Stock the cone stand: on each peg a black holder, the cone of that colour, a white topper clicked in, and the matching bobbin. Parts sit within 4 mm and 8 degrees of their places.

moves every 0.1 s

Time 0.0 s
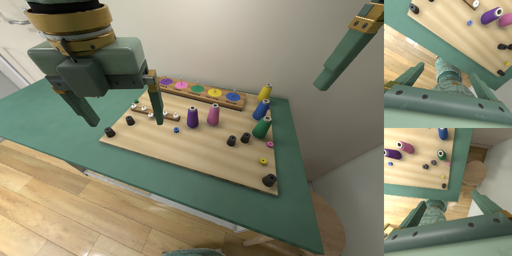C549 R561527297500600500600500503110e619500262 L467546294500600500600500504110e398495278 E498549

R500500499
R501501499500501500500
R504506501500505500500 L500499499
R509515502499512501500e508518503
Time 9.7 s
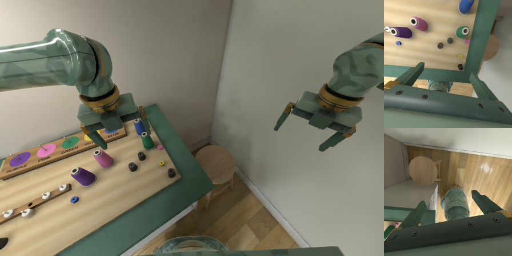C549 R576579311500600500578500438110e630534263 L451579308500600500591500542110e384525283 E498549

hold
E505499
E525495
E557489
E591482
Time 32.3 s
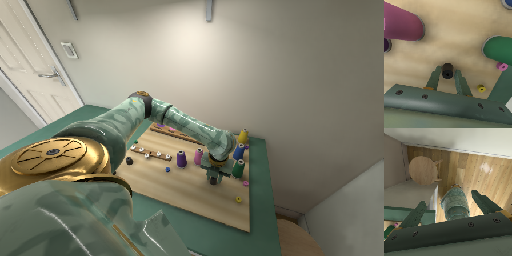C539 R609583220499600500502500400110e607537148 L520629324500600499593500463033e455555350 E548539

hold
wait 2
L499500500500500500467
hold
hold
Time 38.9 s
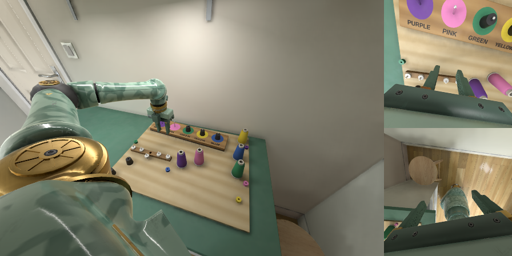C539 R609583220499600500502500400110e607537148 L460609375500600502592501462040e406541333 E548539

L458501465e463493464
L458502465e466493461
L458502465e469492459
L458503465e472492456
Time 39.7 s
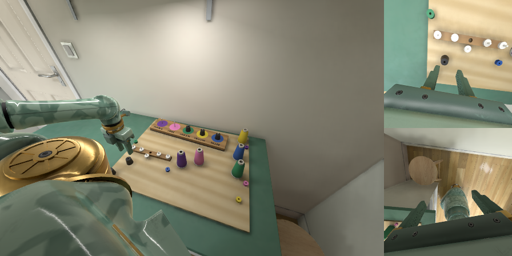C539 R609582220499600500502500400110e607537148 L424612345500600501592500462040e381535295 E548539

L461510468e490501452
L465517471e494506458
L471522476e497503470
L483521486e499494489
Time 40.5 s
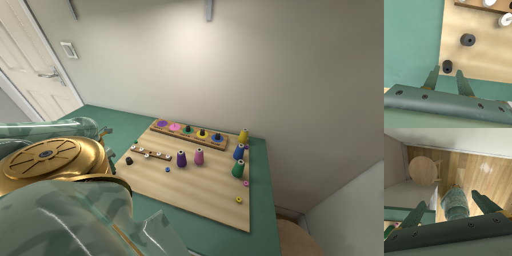C539 R609582220500600500502500400110e607537148 L410623333500600500592500462040e378534278 E548539

hold
hold
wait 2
L500505501500499500494
L500511501e501500509
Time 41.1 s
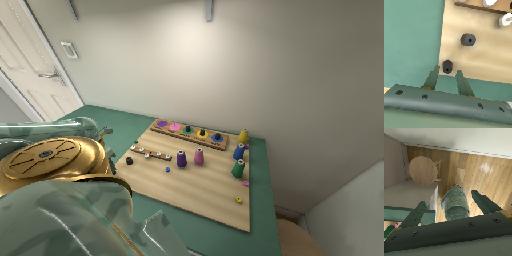C539 R609582220500600500502500400110e607537148 L410624334500600500593500462035e378535279 E548539

L500513500499500500500e501498510
L500511500e501499509
L500506500e500499505
hold
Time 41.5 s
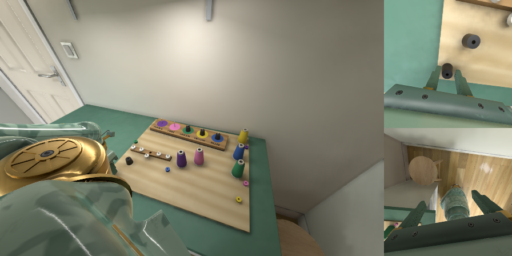C539 R609582220500600500502500400110e607537148 L410628334500600499593500462034e379534283 E548539

hold
hold
hold
L500500500500500500466
hold
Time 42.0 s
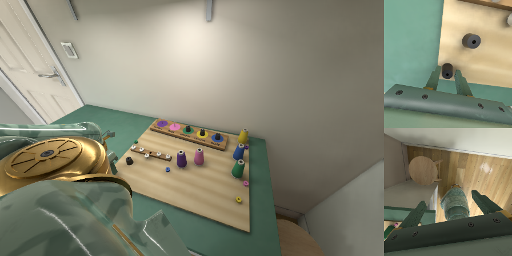C539 R609583220500600500502500400110e607537148 L410629334500600499593500462031e379534283 E548539

hold
hold
L500496500
L500490500
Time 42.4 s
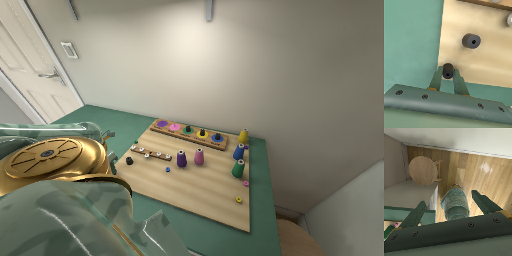C539 R609583220500600500502500400110e607537148 L410628334500600499593500462025e379534283 E548539

L502480504
L506469512e503487505
L512466523e504489515
L518471534e506493528
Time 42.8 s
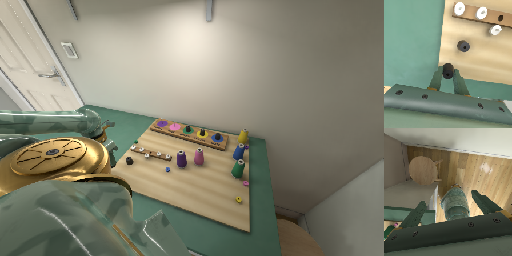C539 R609583220500600500502500400110e607537148 L413616339500600500593500462025e380529285 E548539

L521478541e509496538
L522483545e511502541
L523487545e513506541
L523490546e516507542
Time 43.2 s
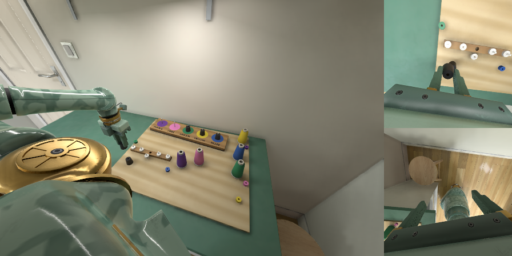C539 R609582220500600500502500400110e607537148 L422608358499600499593500462025e385529302 E548539

L523493546501500500500e519510542
L523495546e521514540
L522496546
L522496546
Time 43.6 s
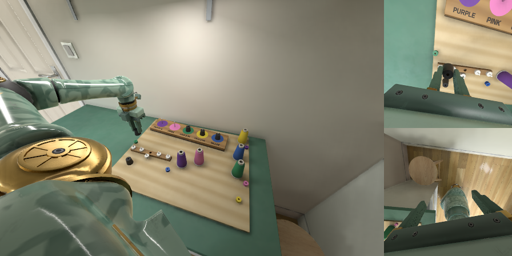C539 R609582220500600500502500400110e607537148 L432606378499600499593500462025e394534320 E548539

L522498546
L523499546
L522500546
L522501547
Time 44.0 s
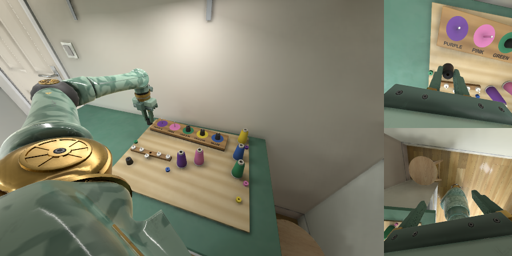C539 R609582220500600500502500400110e607537148 L441606398499600499593500462025e409541335 E548539

L521502546
L520504543
L516507534
L509509520
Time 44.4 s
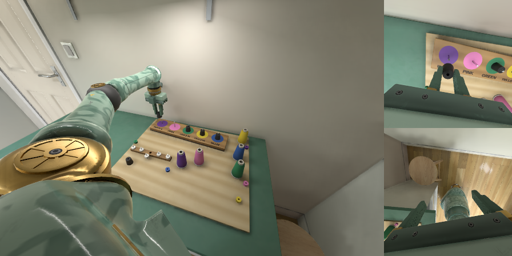C539 R609582220500600500502500400110e607537148 L450608416499600499593500462025e432548347 E548539

L503509509
L499506503
L498504501
L499503500
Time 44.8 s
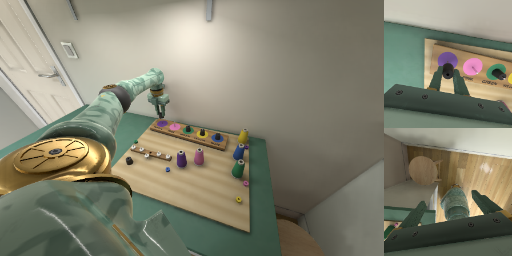C539 R609582220500600500502500400110e607537148 L451611419499600500593501462025e437549348 E548539

L500502500
hold
hold
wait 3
L499501499
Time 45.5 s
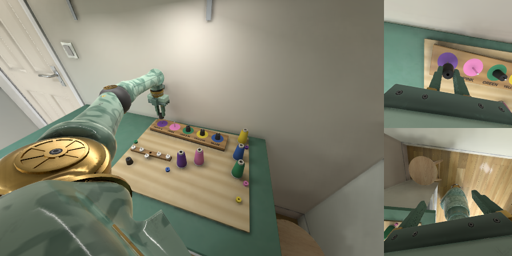C539 R609582220499600500502500400110e607537148 L451612419498600500593502462025e437550348 E548539

L499502499
L499504499
L500506500
L500510500
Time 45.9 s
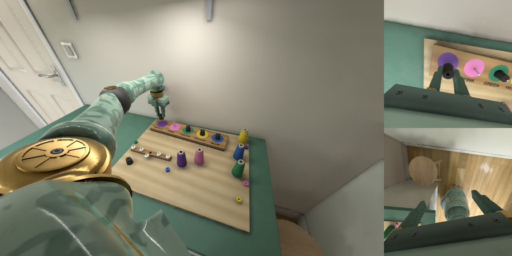C539 R609582220500600500502500400110e607537148 L451613419498600500593501462025e437551348 E548539

L500514500
L500517500
L500517500
L500513499
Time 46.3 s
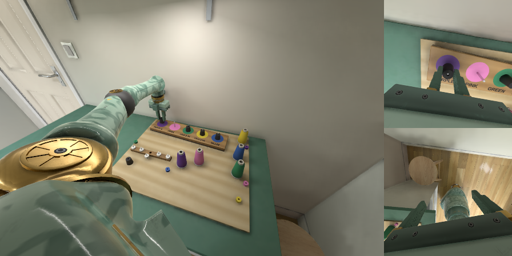C539 R609582220500600500502500400110e607537148 L451621419499600500593501462025e439554348 E548539

L500508499
hold
L499501500
hold
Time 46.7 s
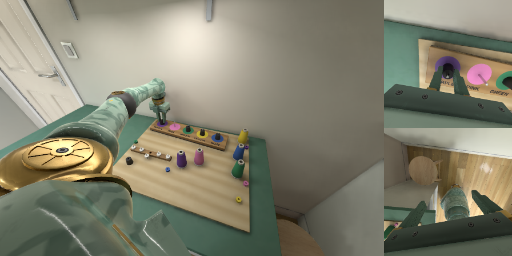C539 R609582220500600500502500400110e607537148 L451623419499600500593501462025e440555348 E548539

hold
L500500500500500500514
hold
hold
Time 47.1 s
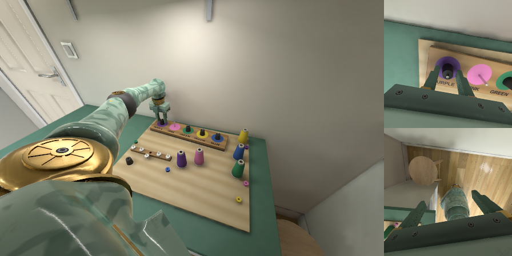C539 R609582220499600500502500400110e607537148 L451623419499600500593501462039e440555348 E548539

hold
L500498499
L499493499
L498486498
L494479488e468484492
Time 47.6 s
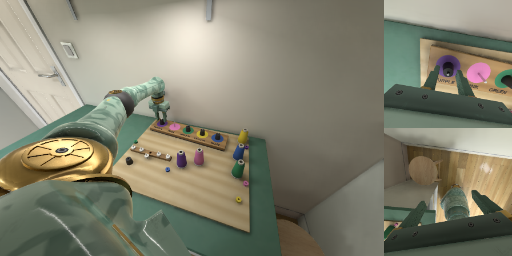C539 R609582220499600500502500400110e607537148 L450620418498600500593502462039e438553348 E548539

L489476474
L484482461
L481490454
L480496450
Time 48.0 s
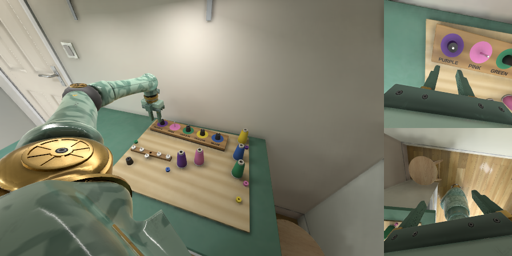C539 R609582220499600500502500400110e607537148 L445613403498600501593502462039e415545339 E548539

L480498448
L480500448
L480501449
L480502449e472483466
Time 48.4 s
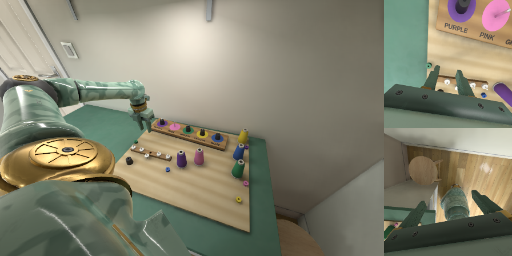C539 R609582220499600500502500400110e607537148 L436612381499600501593501462039e398534325 E548539

L480504449
L480506449
L480508450
L481512454e485488467
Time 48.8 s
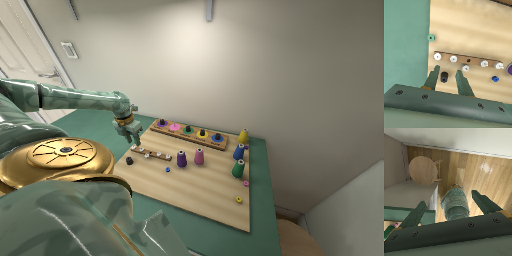C539 R609583220499600500502500400110e607537148 L428615359499600501593501462039e388527310 E548539

L484517461e489495474
L490518476
L496516491
L499510498
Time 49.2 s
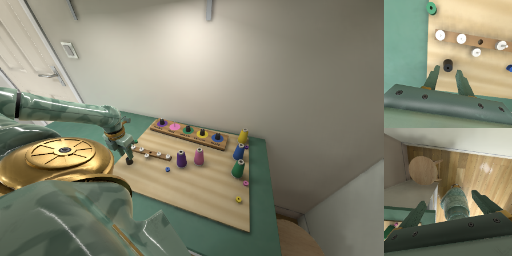C539 R609582220499600500502500400110e607537148 L424621348500600500593500462039e386526303 E548539

hold
hold
hold
hold
hold
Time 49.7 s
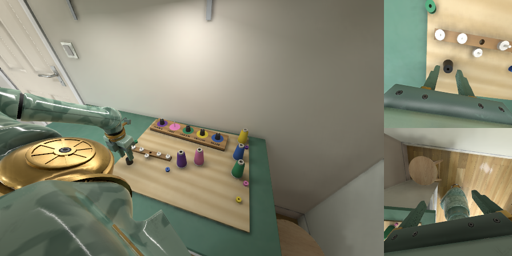C539 R609582220500600500502500400110e607537148 L424623348500600500593500462039e386526304 E548539

hold
L501505500500500500494
L501511501
L500513501
